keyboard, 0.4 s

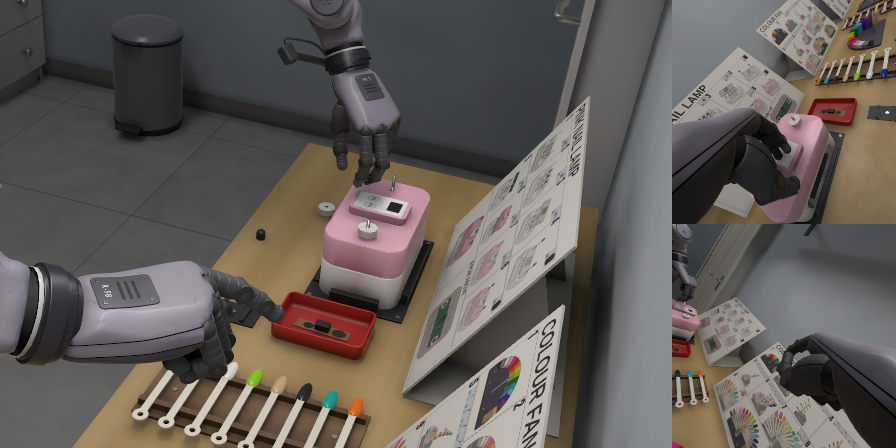R -52 467 527, 44 88 21, 79 -48 37, 0, tips 32 78 95, 26 110 122, 5 41 64, -11 37 59, -27 36 54. L 83 613 1128, -1 100 0, -57 -1 82, 32, tips 15 -23 124, 23 -71 125, 5 -70 125, -11 -40 66, -27 -38 59. Base. Camera 759, 5 53 85, 100 -10 0

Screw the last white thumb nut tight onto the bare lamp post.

L> a11 f10 w46 q34
